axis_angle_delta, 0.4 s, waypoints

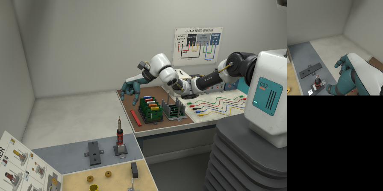R 428 -387 258, 34 19 -92, 49 -87 0, 36, tips 15 11 125, 15 82 125, 6 43 74, -10 40 66, -22 39 60. Base. Camera 679 419 705, -33 -83 -45, -93 36 3

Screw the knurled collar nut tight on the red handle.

done
